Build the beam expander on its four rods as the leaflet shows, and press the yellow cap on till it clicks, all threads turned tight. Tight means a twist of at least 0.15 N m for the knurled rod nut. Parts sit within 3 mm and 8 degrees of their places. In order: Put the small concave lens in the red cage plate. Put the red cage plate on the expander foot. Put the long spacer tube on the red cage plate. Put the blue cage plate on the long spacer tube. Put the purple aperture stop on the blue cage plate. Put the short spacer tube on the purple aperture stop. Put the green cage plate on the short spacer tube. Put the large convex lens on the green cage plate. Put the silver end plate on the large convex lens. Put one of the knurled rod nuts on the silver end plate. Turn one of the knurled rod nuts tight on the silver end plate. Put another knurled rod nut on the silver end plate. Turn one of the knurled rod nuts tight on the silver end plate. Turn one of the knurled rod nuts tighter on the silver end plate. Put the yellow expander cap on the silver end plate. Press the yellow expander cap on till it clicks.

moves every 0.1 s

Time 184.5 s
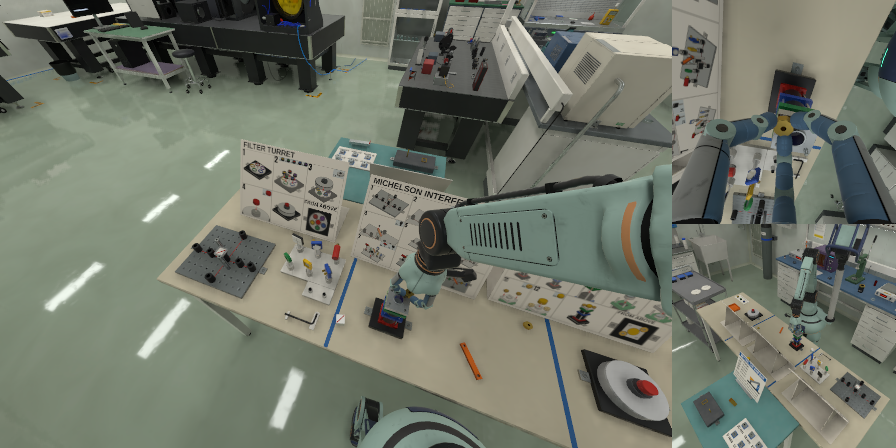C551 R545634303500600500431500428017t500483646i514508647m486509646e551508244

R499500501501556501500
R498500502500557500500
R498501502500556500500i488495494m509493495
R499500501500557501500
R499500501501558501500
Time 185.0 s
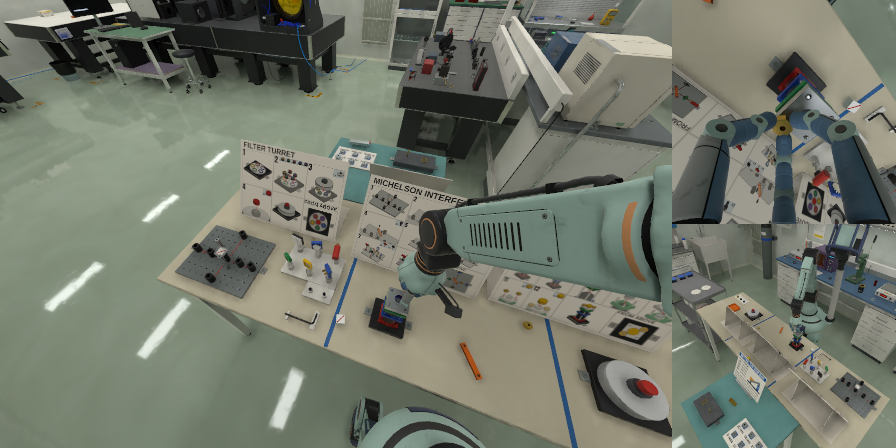C551 R544634303500600500403499525017t500482646i514507646m486508646e551508244

R500500501500557500500
R500500501500557500500
R500500501500557500500
R500500501501557501500
R500500500501556501500
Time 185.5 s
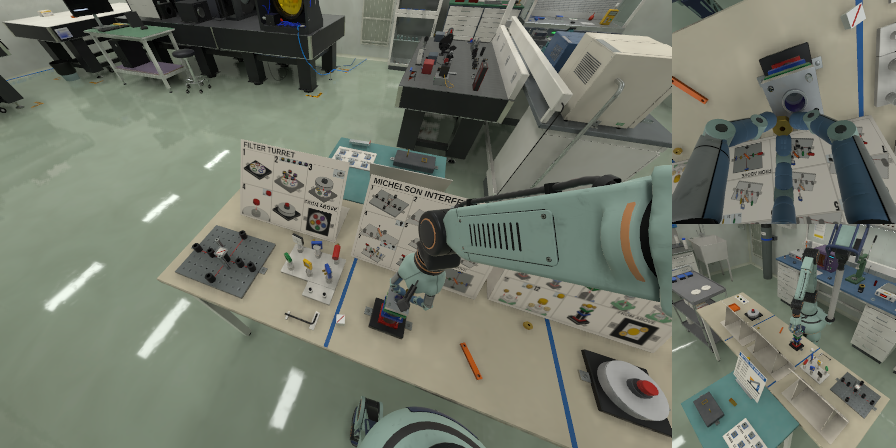C551 R545634304500600501474499597017t500482646i514508646m486508646e551508244

R500500500500556500500
R499500500500556500500
R499500500500556501500
R500500500501557501500
R500500500500556500500
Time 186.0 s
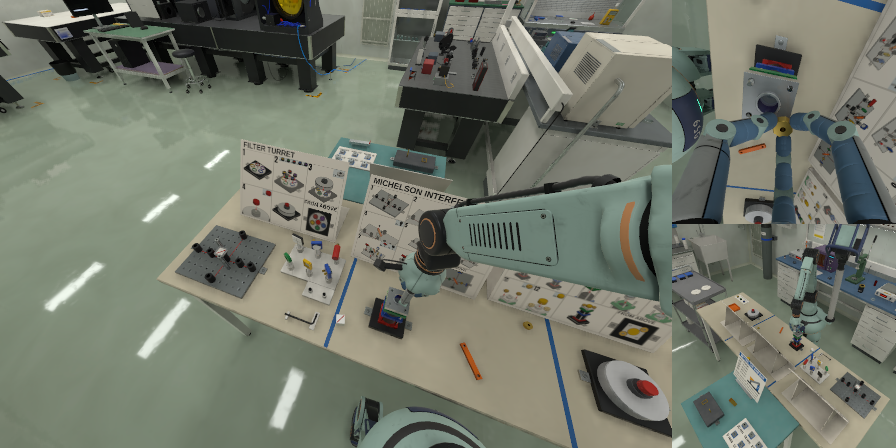C551 R545634304500600500571500570017t500483646i513508646m485508646e551508244

R499500500500556500500
R499500500500557500500
R499500499501557500500
R499500500501556500500
R499500500500556501500
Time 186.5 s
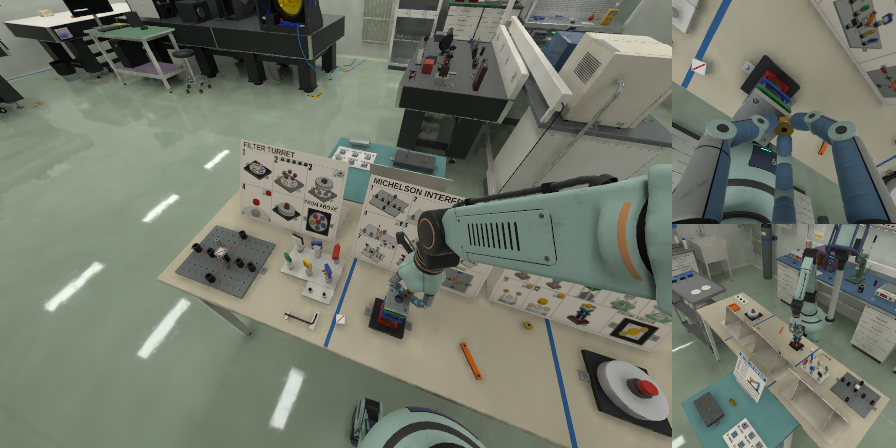C551 R545634304500600500596499473017t500484645i513509646m485509646e551508244

R499500500500556501500
R499500500500557500500
R498500500500557500500
R498500500501553500500
R498500500501533500500
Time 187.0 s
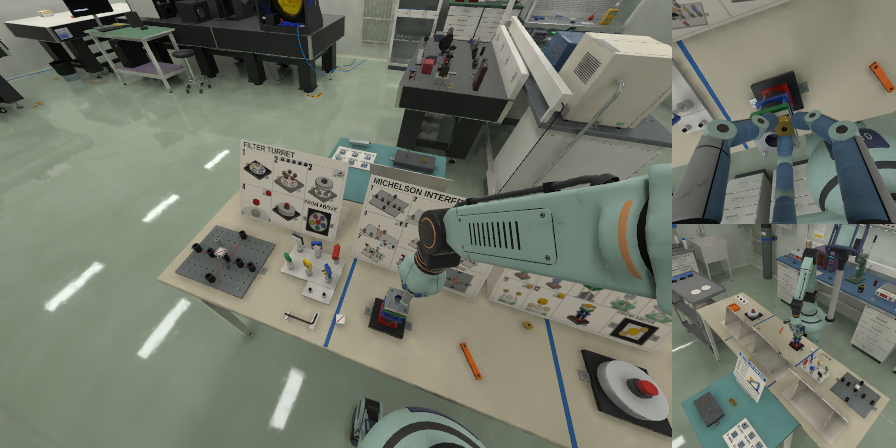C551 R545634304500600500530500405017t500484645i514509647m486509646e551508244

hold
hold
hold
R499500500500500500500
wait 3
Rt500504498i492496496m505495497
Rt500501500i499499500m501499500
Rt500498500i501501500m498501500
Rt500496500i503502500m497502500
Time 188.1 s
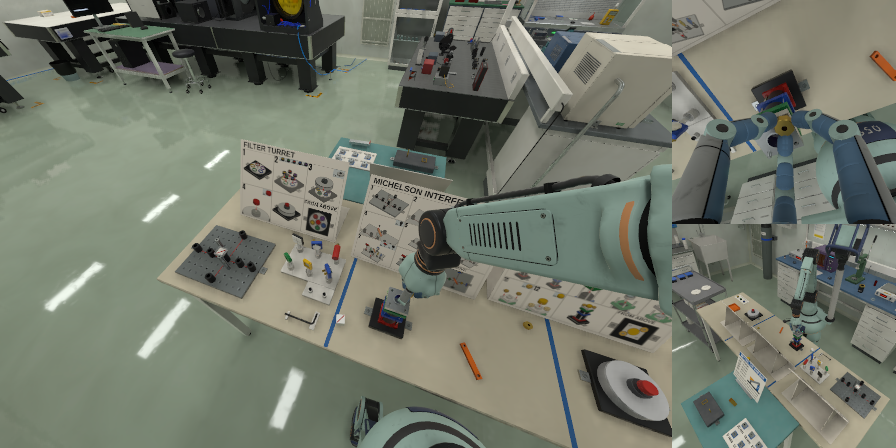C551 R545634304500600500525500403019t500483646i516509647m486510646e551508244

Rm496502500
Rt500499500
hold
hold
R500500500500491500500
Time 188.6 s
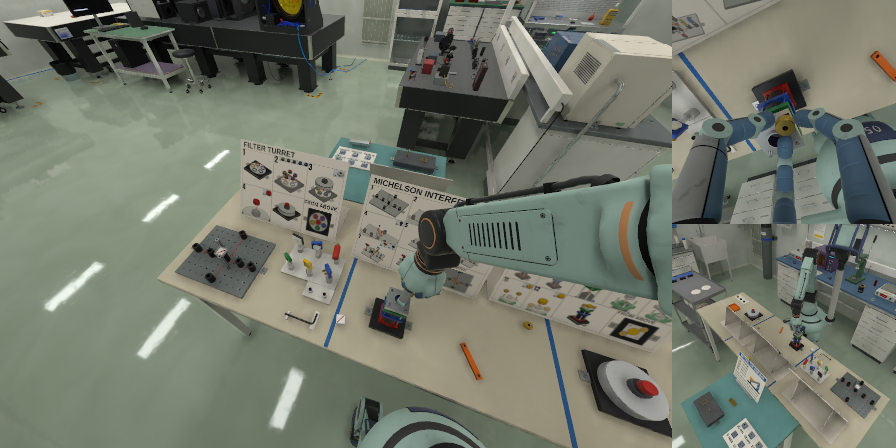C551 R545634304500600500527500404025t500480646i518510647m483511646e551508244

R500500500500469500500
R500500500500451500500
R500500500500443500500
R500500500500443499500t500499500i501501500m499500500
R500500500500443499500t500498501
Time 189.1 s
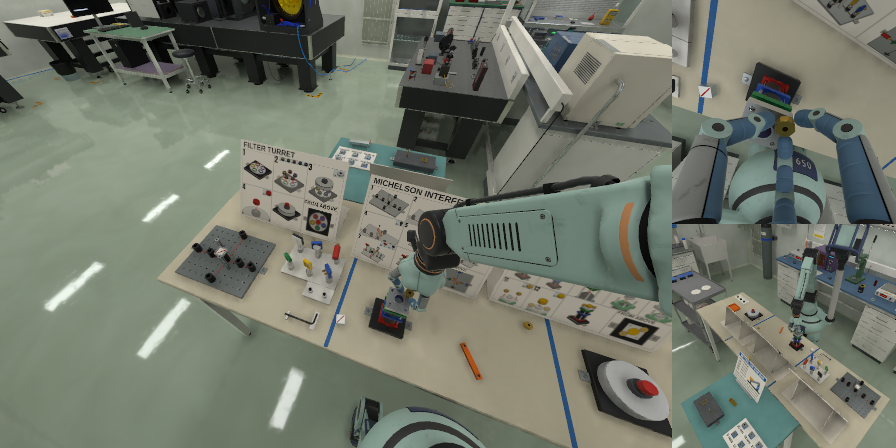C551 R544634304501600500593500464026t500480646i519511647m482512646e551508244

R500500500499443500500
R500500500499443500500t500498501m499500501
R500500500500443500500
R500500500500443500500
R500500500500442500500t500499500
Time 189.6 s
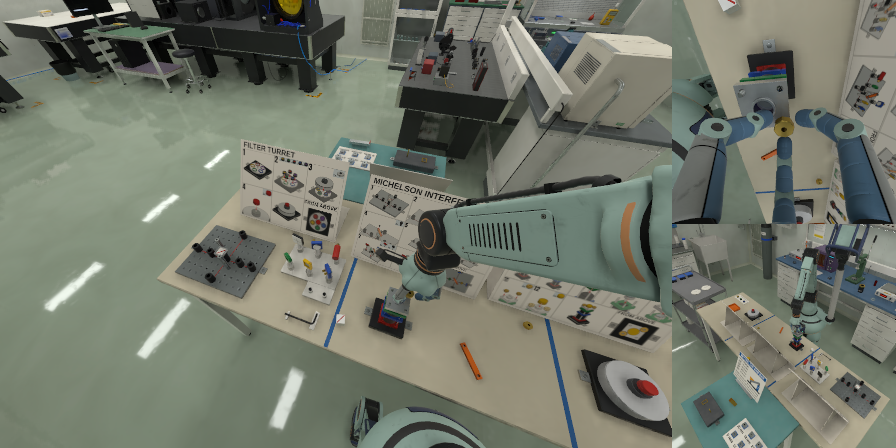C551 R544634304500600500577500564028t500478647i519511647m481512647e551508244

R500500500500442499500
R501501499499442499500
R504501496499441499500t500502499
R502501498500442500500m500499499
R500500500500443499500
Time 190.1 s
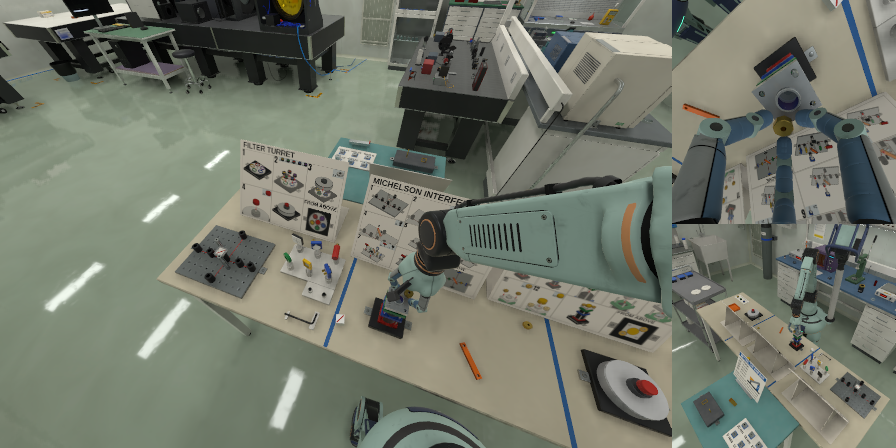C551 R544634304500600501480499598028t500478646i519511647m481511647e551508244

R499500501499443499500
R500500500499443500500
R500500499499443500500
R500500498500444499500i503497500
R500500500500442499500i502498500
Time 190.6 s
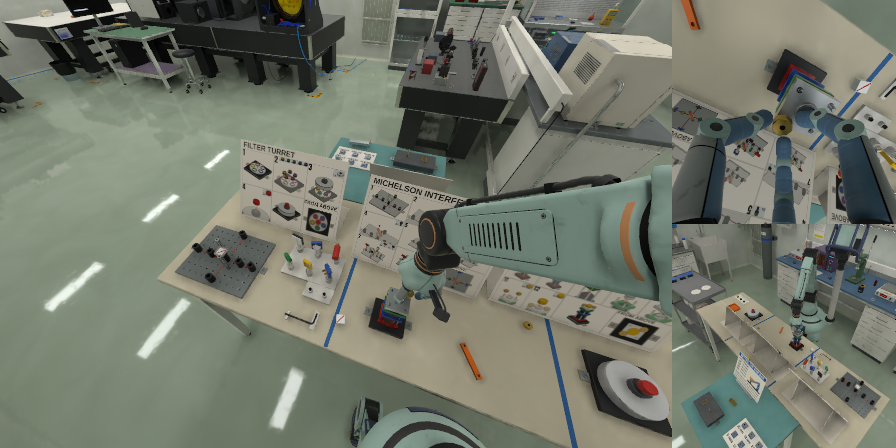C551 R544634304500600500405500530029t500478646i519512647m480511646e551508244

R500500500500442500500i501499500
R500500500500443500500
R501500499500443499500i502496500
R502500499500442499500i503495500
R500500500499443500500
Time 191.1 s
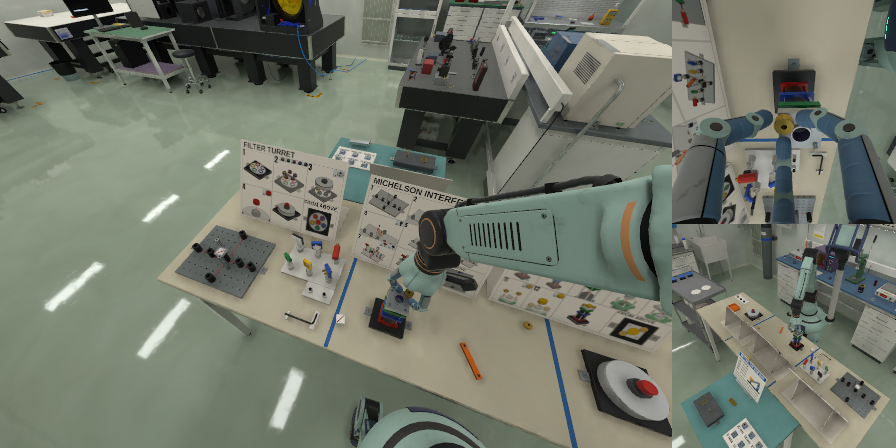C551 R544634304500600500428500431029t500478646i520511646m480511646e551508244

R500500500499443500500i500499500
R500500500500443500500
R500500500500452500500t500504500i496498500m504498500
R500500500500473500500i496498500
Rt500504500i496498500
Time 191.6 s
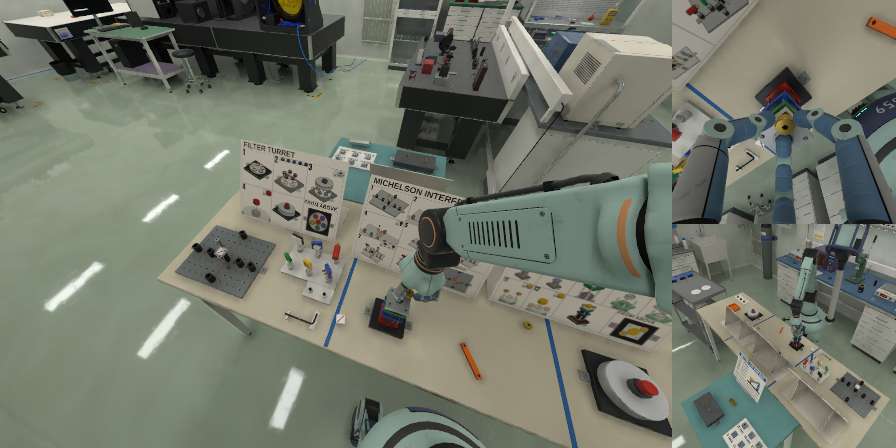C551 R544634304500600499496499400022t500481646i517510647m483509646e551508244

Rt500504500i498499500m504498500
Rt500504500i500500499m504498500
Rt500499500m504498500
Rt500502499i495497498m503499499
Rt500505497i490495496m506497496
Rt500508497i489494496m509495495
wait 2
Ri490494495
hold
Ri489493495
Rt500507497m509495495
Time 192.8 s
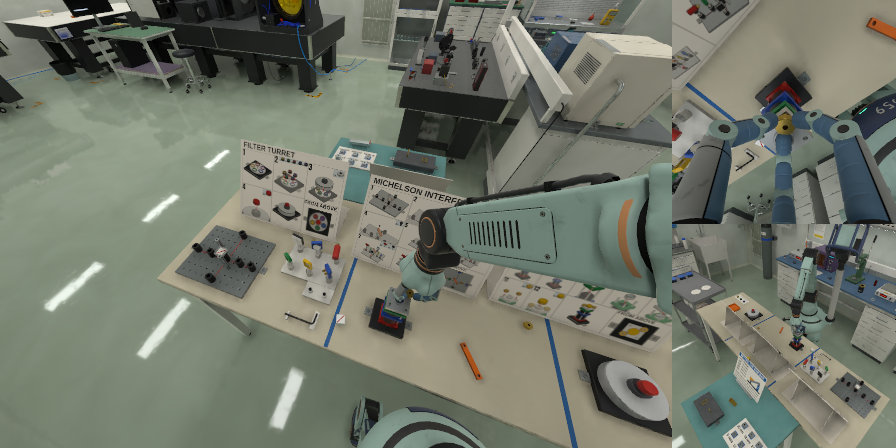C551 R544634304500600499496499400017t500484646i515509646m486507646e551508244

R500500500501509500500i489493494m510495495
R500500500501530500500
R500500500500549500500
R500500500500557500500
R500500500500557500500
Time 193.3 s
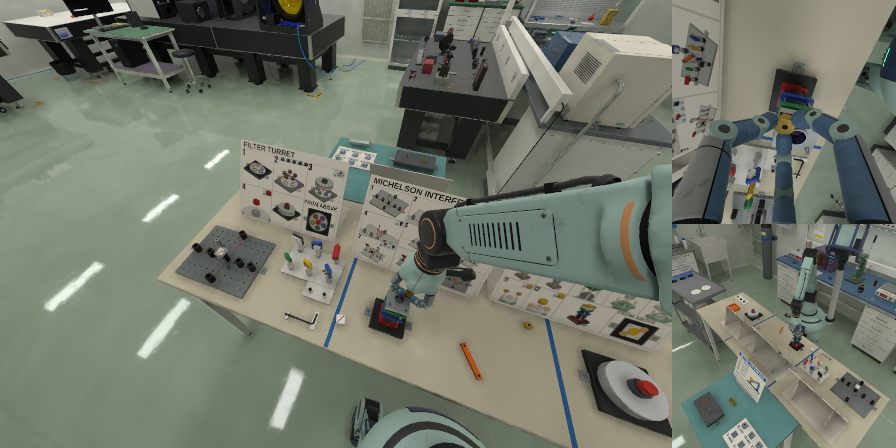C551 R544634304500600500431500428016t500484646i516508646m487508646e551508244

R500500499500556500500
R500500499500557500500
R500500499500557500500
R500500499500558501500t500508496i488495495m509496496
R499500499500556501500
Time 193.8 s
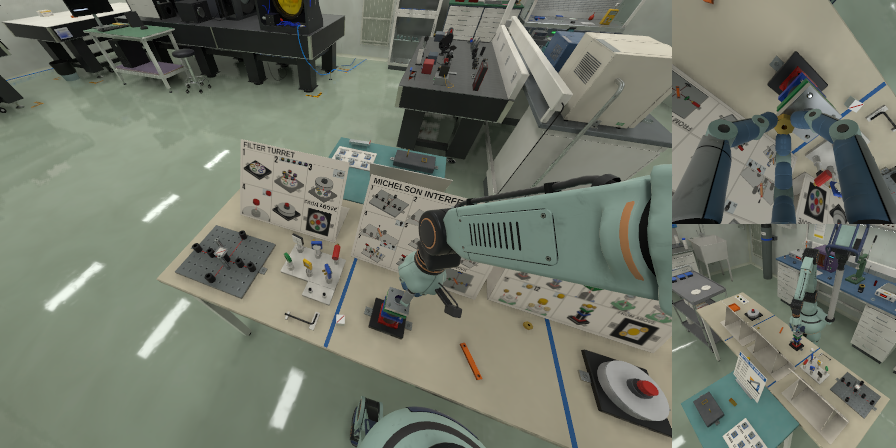C551 R545634304500600500404500526017t500483646i515508646m486507646e551508244

R499500499500557500500
R499500499500557500500
R499500500500557501500
R499500500500557501500
R498500500500558500500
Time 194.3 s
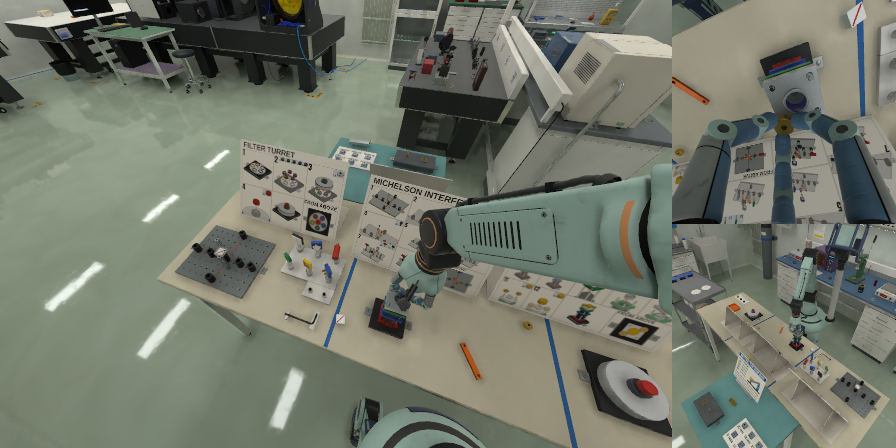C551 R545634304500600500477500597017t500484646i514508646m485507646e551508244

R498500500500558500500
R498500500501556500500
R498499500501556500500
R498499501501557501500
R499500501500557501500
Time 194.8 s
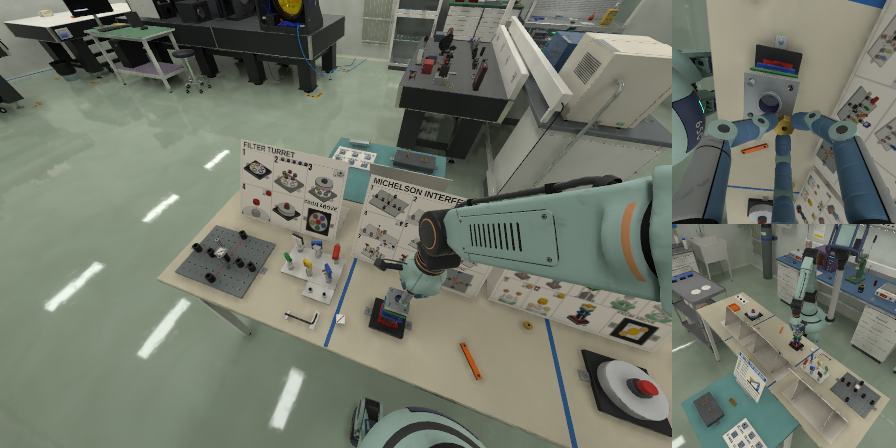C551 R545634303500600500574500567017t500484646i514509646m485508647e551508244

R499500501500558501500
R499500501501556500500i490493494m511495494
R499500501501556500500
R499500501500557500500
R499499501500558500500
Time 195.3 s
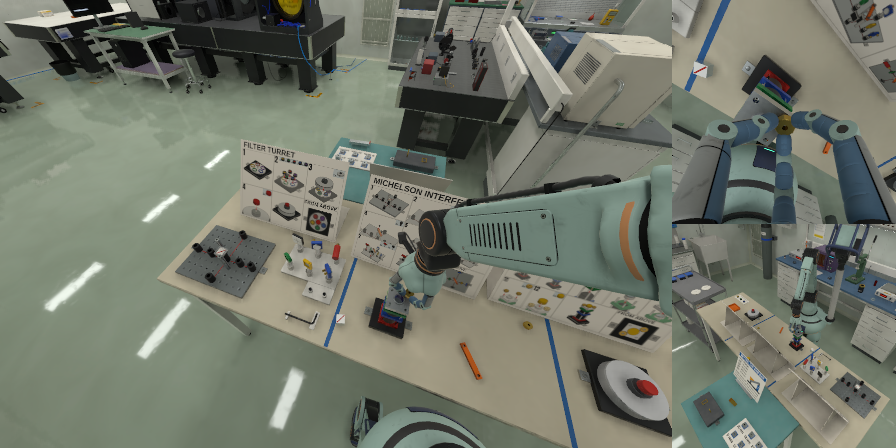C551 R545634303500600500595500468017t500484646i515509646m486508646e551508244

R499499501501557500500
R500499501501557500500
R500499501500556501500
R500500501500548501500
R500499500500526500500
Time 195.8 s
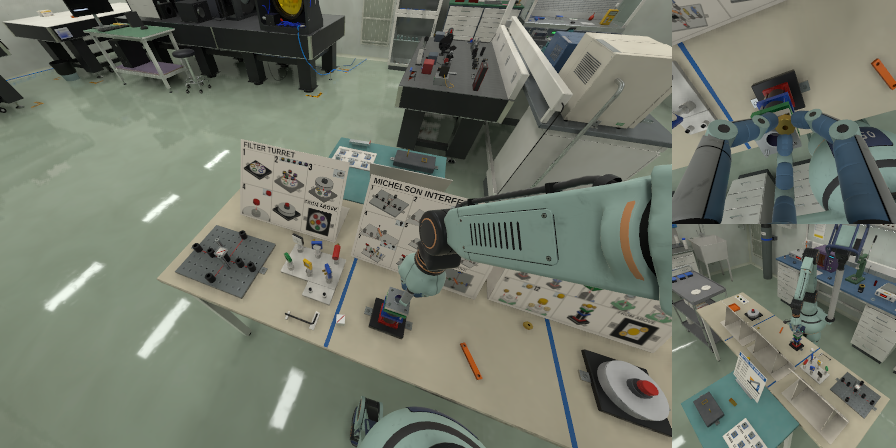C551 R544634304500600500529500404017t500484646i516508646m487509646e551508244

R500499500t499507497i488495494m508494496
R500500500500501500500
hold
Rt500504498i493497496m506496497
Rt500501500i499499500m501499500
Rt500498500i502501500m498501500
Rt500496500i503502500m497502500
Ri503502500m497502500
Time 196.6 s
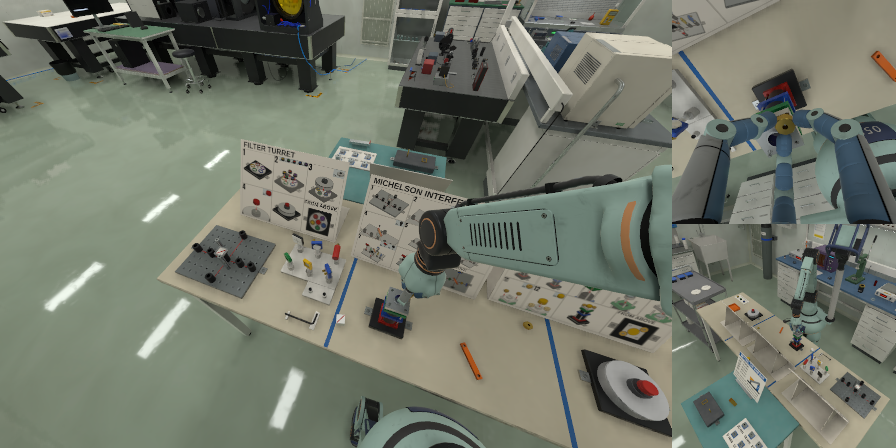C551 R544634304500600500526500403021t500482646i518510647m485509646e551508244

hold
hold
Rm499501500
R500500500500491500500m498501500
R500499500500470499500
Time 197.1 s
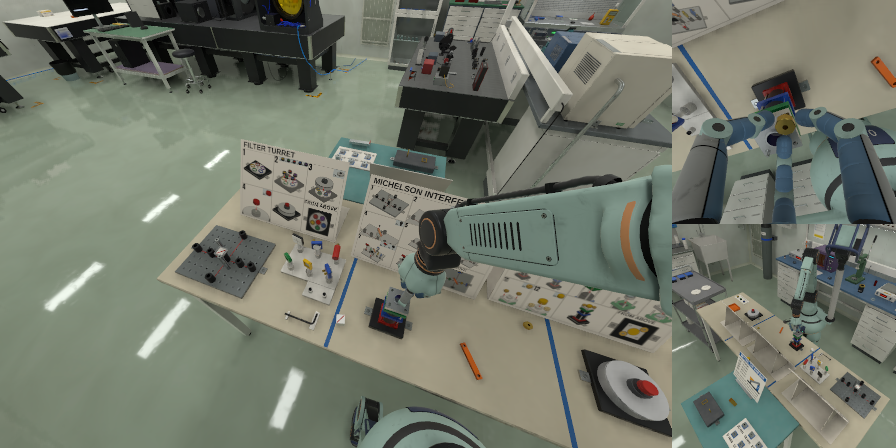C551 R544634303500600500537500407026t500480646i520511647m482511646e551508244

R500499500500452499500m499500500
R500500500500444500500t500499500m499500500
R500500500500443500500t500498500
R501500500500444500500
R500500500500444500500m499501501
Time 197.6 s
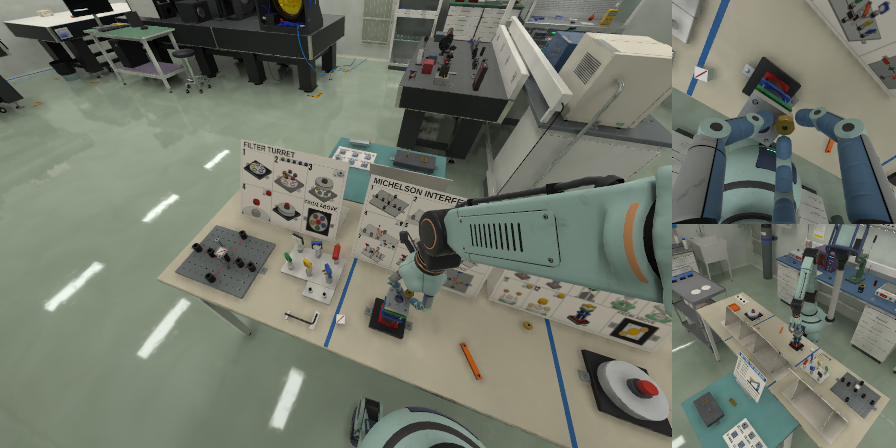C551 R545634304500600500599500484028t500478646i520511647m481511646e551508243

R500500500500444500500
R500500500499443500500
R500500500499443500500
R500500501500444500500
R500500501500442500500
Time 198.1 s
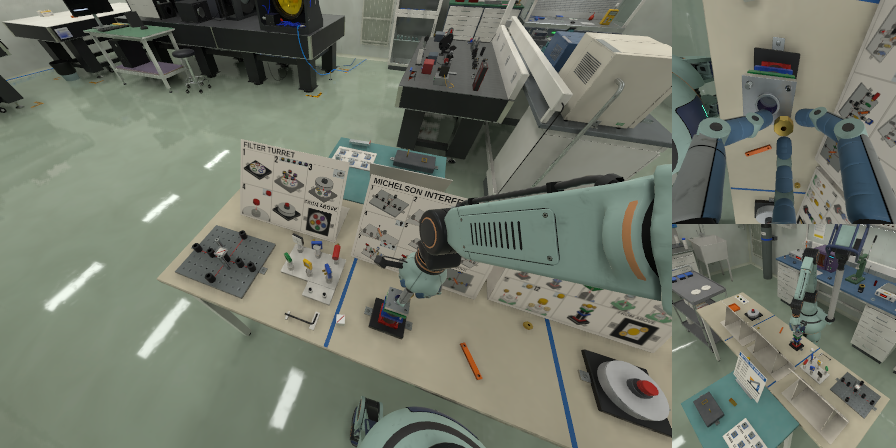C551 R545634304499600500562500579029t500478646i520511647m480512647e551508243

R500500500500443500500
R500500500500443500500
R500500500500443499500
R500500500500443499500
R500500500500443500500
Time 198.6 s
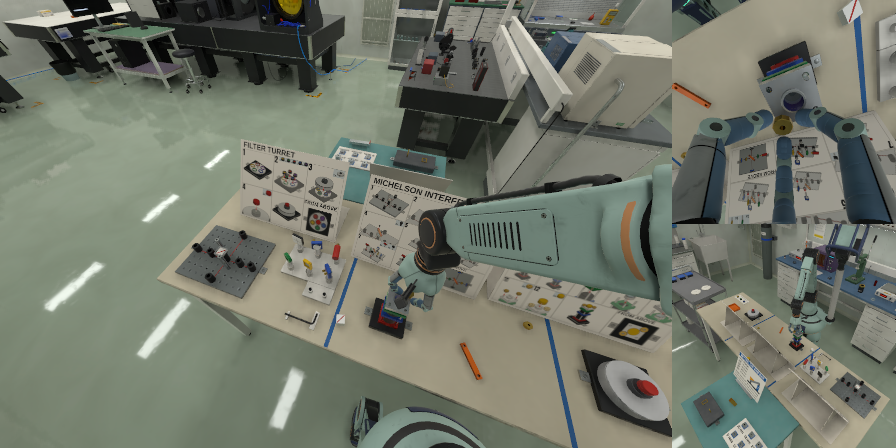C551 R545634304500600500460500592029t500478646i520511647m480512647e551508244

R500500500499443500500
R500500500500444499500
R500500500500444500500
R500500500500442500500
R500500500500443499500
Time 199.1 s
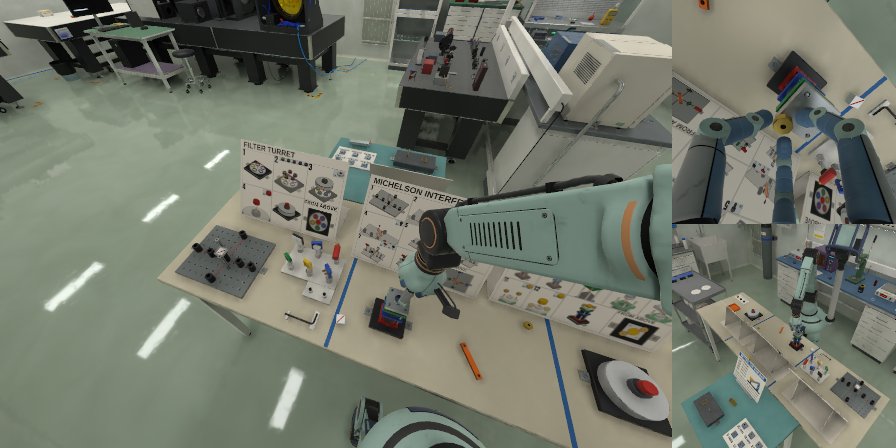C551 R545634304500600500400500510029t500478646i520511647m480512647e551508244

R500500500500443499500
R500500500499444500500
R500500500499443500500
R500500500500443500500
R500500500501444500500
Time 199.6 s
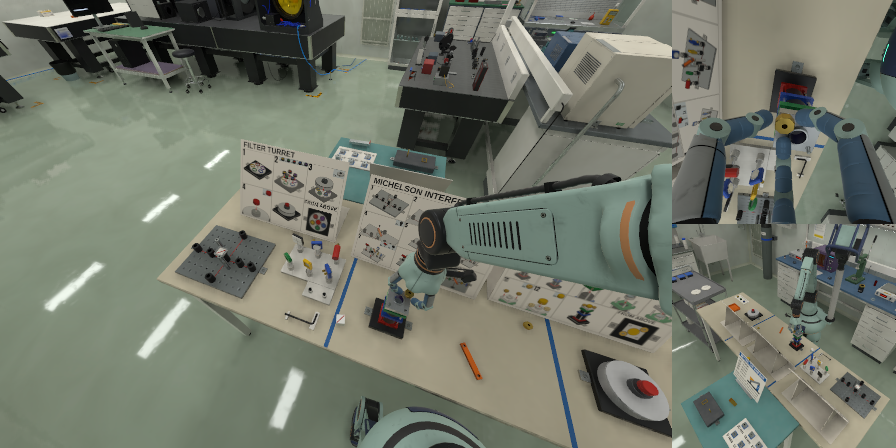C551 R545634304500600500443500418029t500478646i520511647m479510647e551508244

R500500499500444500500
R500500498500451499500t500504501i495498500m507500500
R500500500500473500500
R500500500500492500500t500505500i495497500m505497500
Rt500506500i499499500m505497500
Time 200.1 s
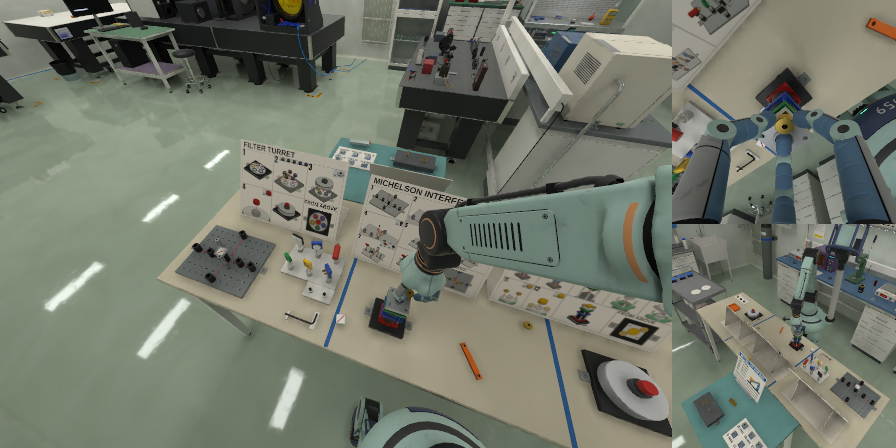C551 R545634304500600500495500400021t500482647i517510648m484509647e551508243

Rt500502499i498499499m502499499
Rt500504498i493496497m506497497
Rt500507496i489493494m510495494
Ri490494495m510495495
Rt500506497
Ri491495496
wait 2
R500500500500523500500
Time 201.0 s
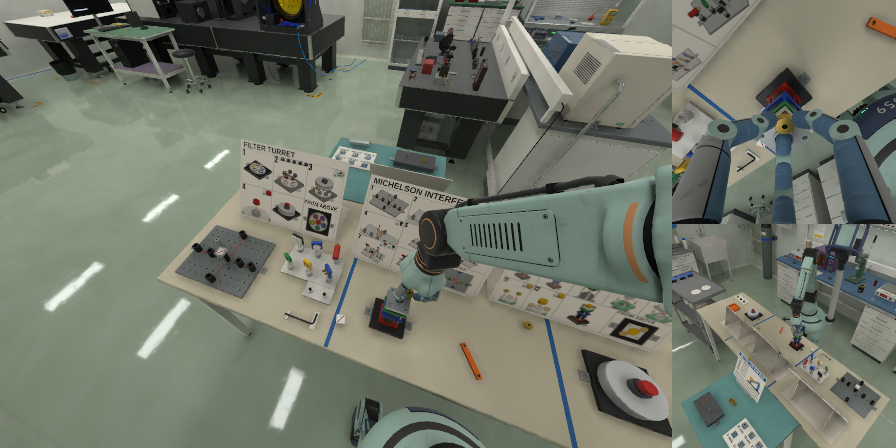C551 R545634304500600500490500400018t500483646i516509647m486508646e551508243

R500500500500547500500
R500500500500556500500t500507497i489495495
R500500500500556500500i488495494m509495495
R500500500500557500500t500509496i487495494m510494495
R500500500500556500500
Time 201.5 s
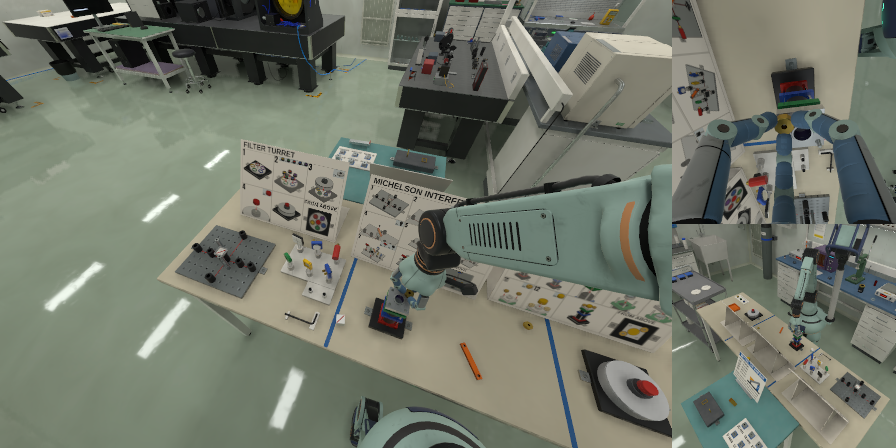C551 R545634304500600500409500458017t500483646i516508647m487508646e551508244

R500500500500557500500
R499500499500557500500
R499500499501557500500
R499500500501558501500
R499500500500557501500
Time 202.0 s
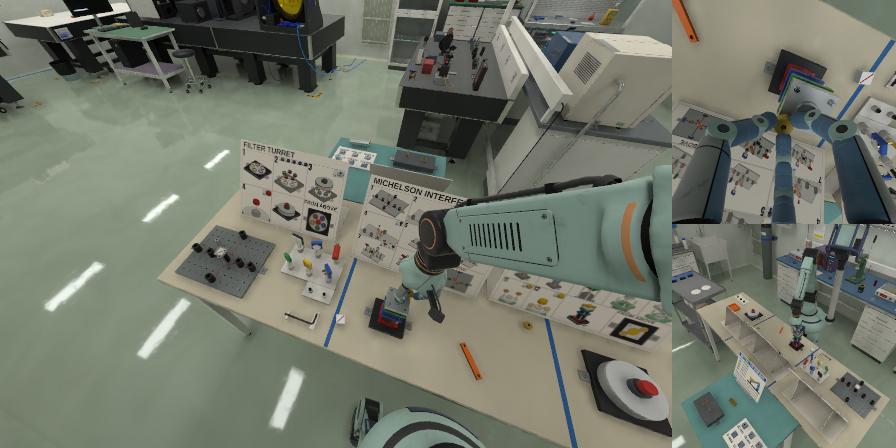C551 R545634304500600500419500559017t500483646i515508646m486507646e551508244

R499500500500556500500
R499500500500557500500
R499500500500556501500
R499500500500558501500
R499500500501558500500
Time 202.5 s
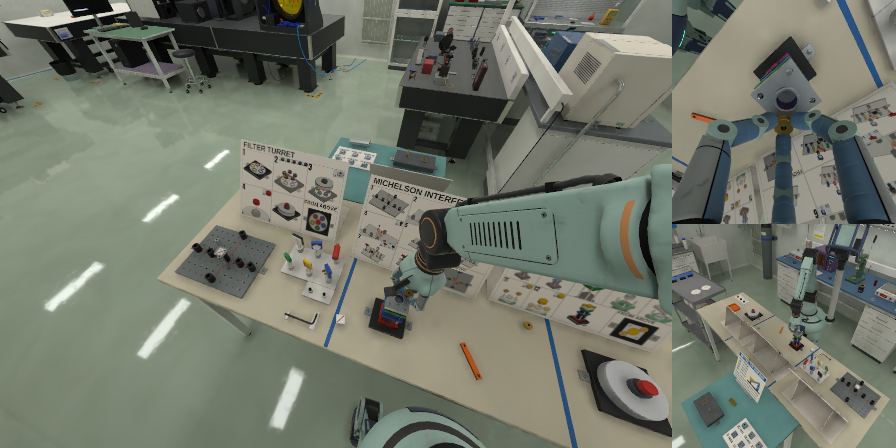C551 R545634303500600500513500599017t500483646i514509646m485508647e551508244

R499500500501557500500
R499500500500556501500
R499500500500557501500
R499500500500556500500
R499500500500556500500
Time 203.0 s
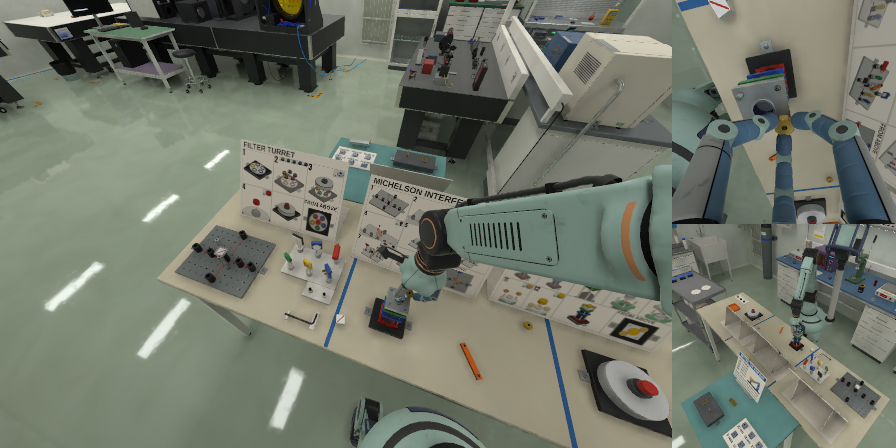C551 R545634303500600500593500538017t500484646i515509647m486509647e551508244

R499500500501557500500
R500499500501557500500
R500499500500557500500
R499500500500557500500
R499500500501558500500
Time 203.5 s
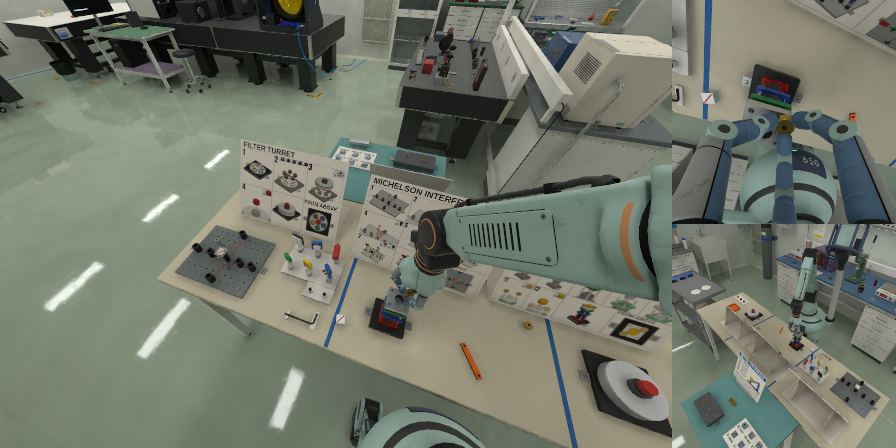C551 R545634303500600500578500437017t500484646i515509647m486509647e551508244

R500499500501557500500
R500499500500553501500
R500500500500533501500
R500500500500512500500
Rt500505498i491496496m506493496
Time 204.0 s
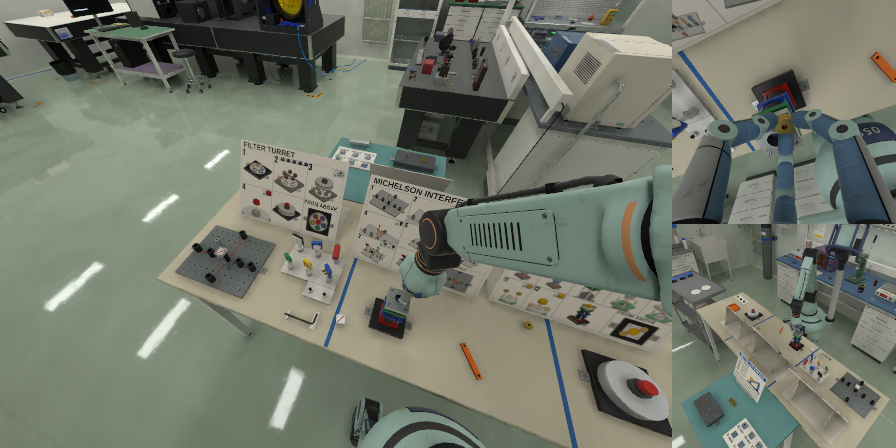C551 R545634303500600500527500404017t500484646i516508647m487510646e551508244

Ri489496495m506492495
Rt500505498i491497496m505494497
Rt500502499i497499499m502499499
Rt500499500i501500500m500502500
Rt500497500i503501500m498503500
Rt500496500i504502500m496503500
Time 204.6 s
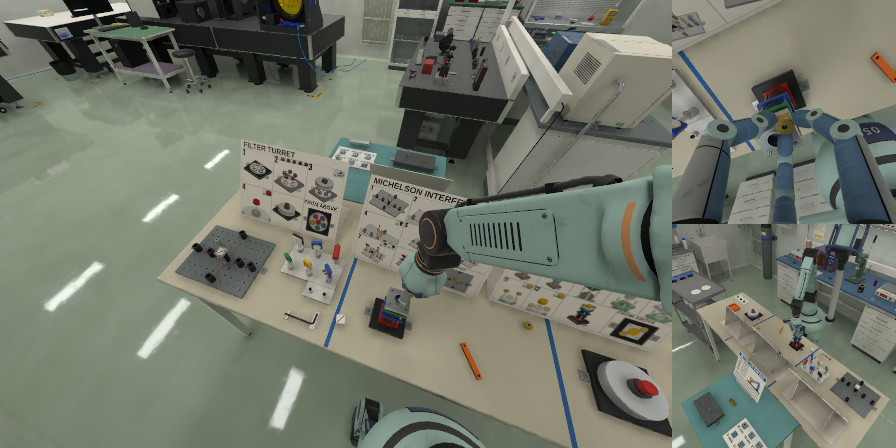C551 R545634304500600500527500404021t500482647i517509647m486510646e551508244

Rm497502500
Ri502501500
hold
R499500500500496500500
R499500500500476500500
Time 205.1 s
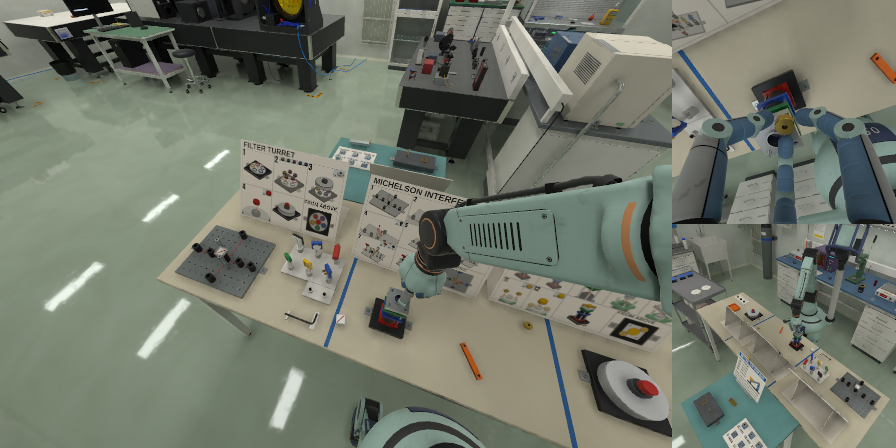C551 R545634304500600500529500404027t500479647i520511647m483512646e551508244

R500500500500455500500
R500500500500445500500
R500500500500444500500m498500501
R500500500500443499500t500499500i499500500
R500500500500443499500
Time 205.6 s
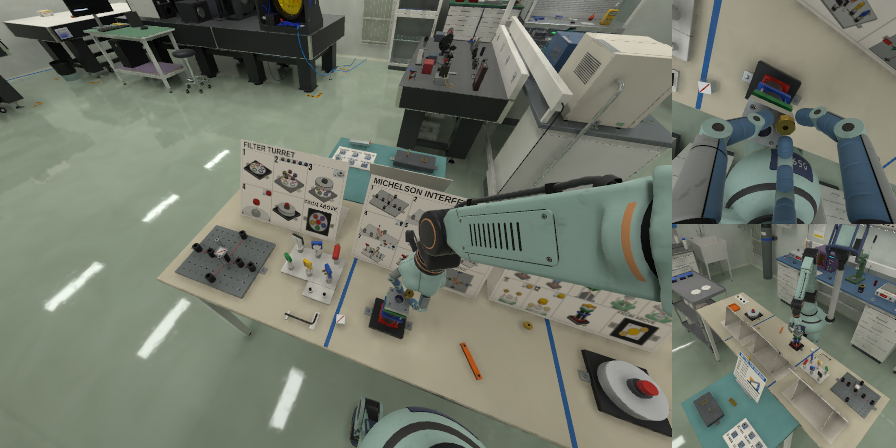C551 R544634304500600500595500469028t500479647i520511647m482512647e551508243

R500500500500443500500t500499500m499499500
R500500497499443500500
R500500498500444500500t500499500
R500500500500443500500
R500500501499443500500
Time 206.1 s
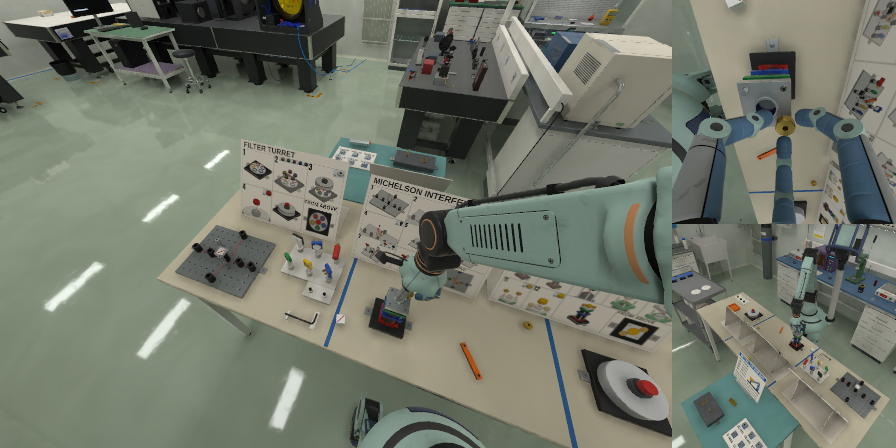C551 R544634303500600501573500568028t500478646i519511647m481511647e551508243

R500500500499444499500
R500500500500443499500
R500500500500443500500
R500500500500444500500
R500500500500444500500
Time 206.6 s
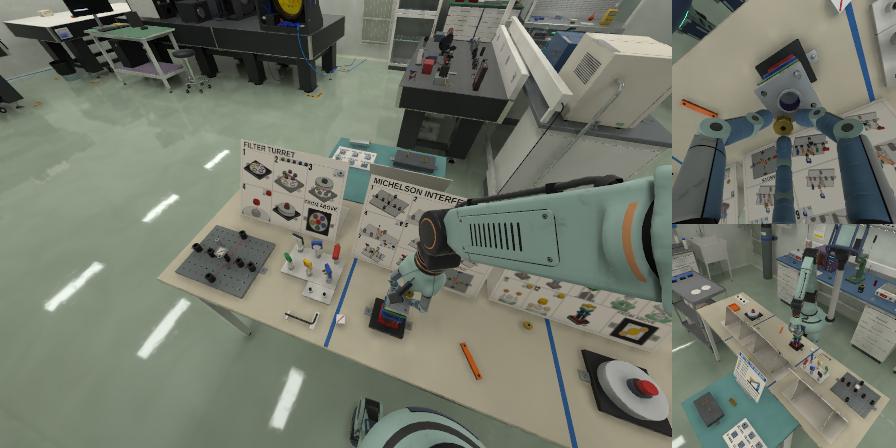C551 R544634303500600500475500597028t500478646i519511647m481511647e551508243

R500500500499444500500
R500500499499443499500i502497499
R500500500500443499500
R500500500500444500500
R500500500500444500500
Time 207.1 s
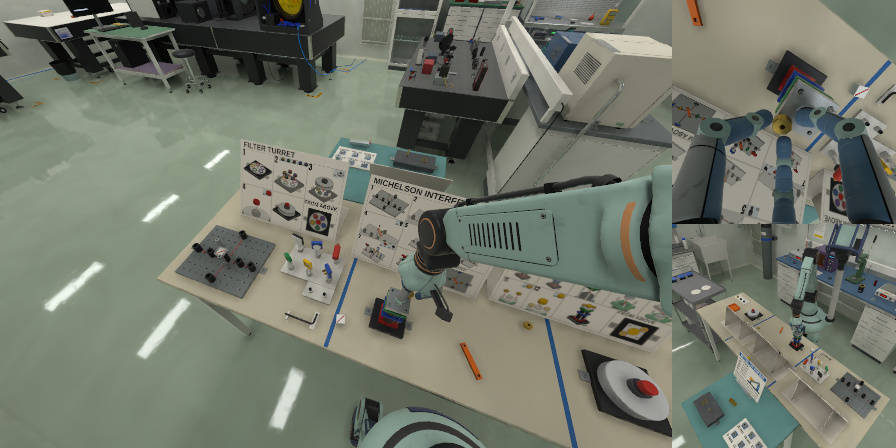C551 R544634303500600500403500526028t500478646i520511646m481511647e551508244

R500500500500443500500
R500500500500444499500
R500500500500443499500
R500500500500442500500
R500500500500443500500
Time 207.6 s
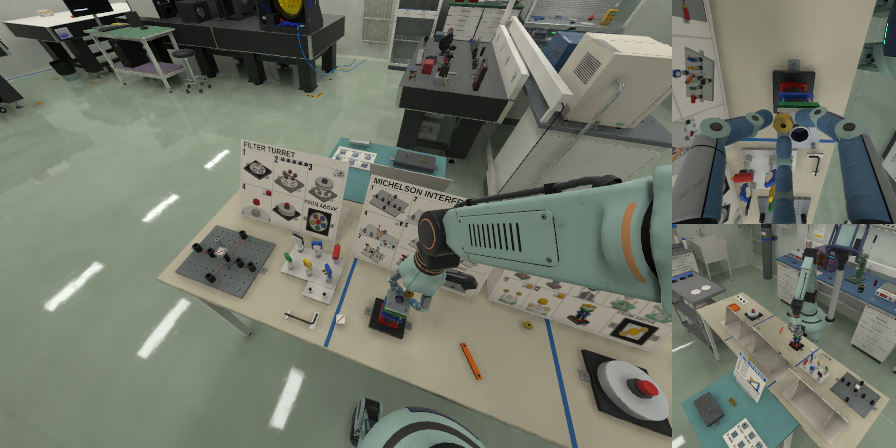C551 R544634303500600500431500428028t500478646i520511646m481511647e551508243

R500500500500443500500
R500500499499446499500t500505500i496499500m507500499
R500500499500466499500
R500500500500488500500t500505500i496498500m505498500
Rt500505500i496498500m504498500
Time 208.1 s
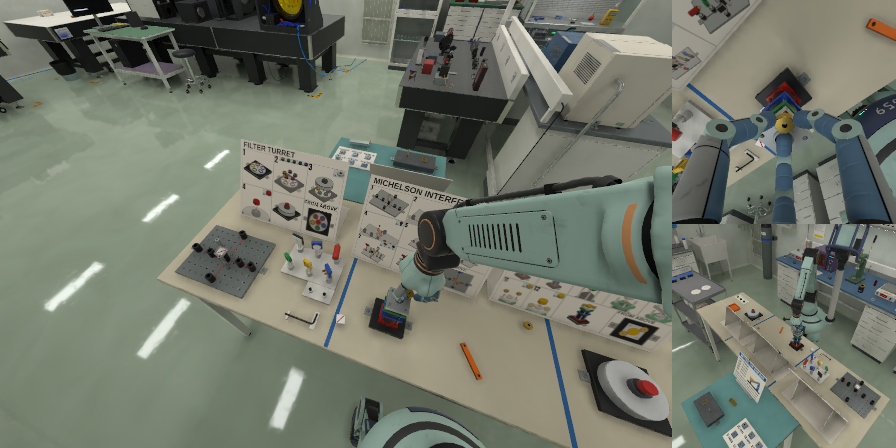C551 R544634303500600500496500400020t500482647i517510646m485509646e551508243

Rt500499500i501500500m504498500
Rt500502499i498499499m502499499
Rt500505498i494496497m506496497
Rt500507497i492495496m507496496
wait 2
R501500500500524500500
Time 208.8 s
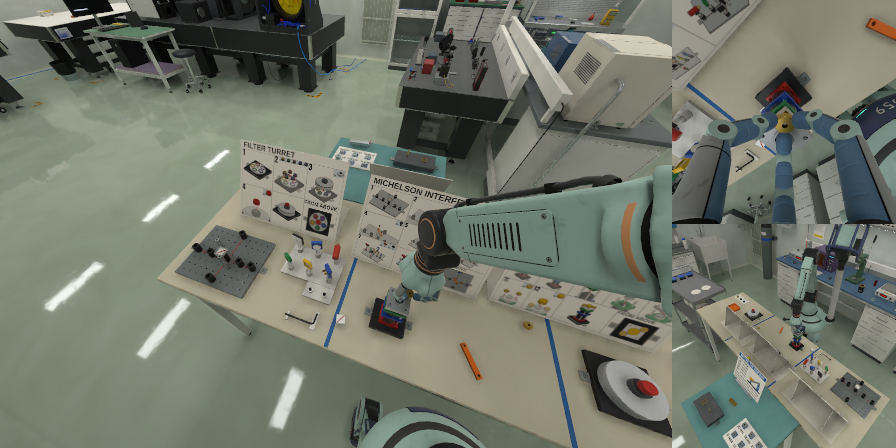C551 R544634303500600500492500400017t500484646i516509646m487508646e551508243

R501500500500547500500
R501500500500556500500
R501500499500556500500t500507497i492495496m508495495
R501500499501557500500t500508497i491495496m509495495
R501500499501557500500t500508496i490494495m510495494
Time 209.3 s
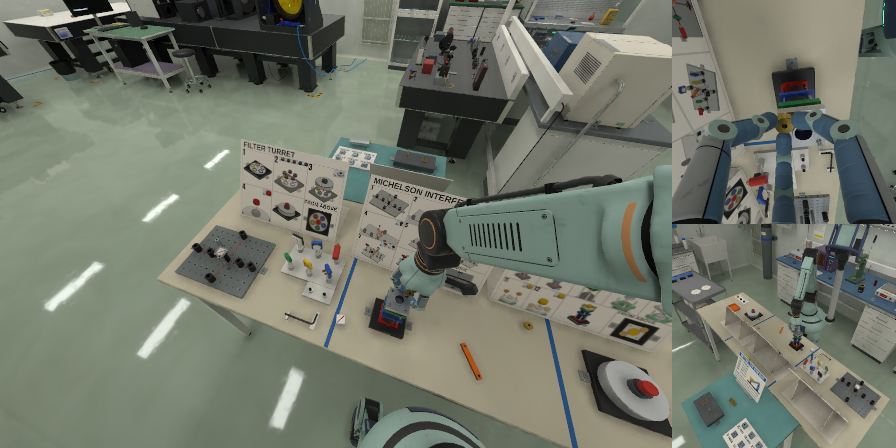C551 R545634304500600500409501458017t500484646i515509646m487508646e551508243

R500500499500557501500m510495495
R500500499500556501500
R500500499500557500500
R500500498500558500500
R499500499500557501500
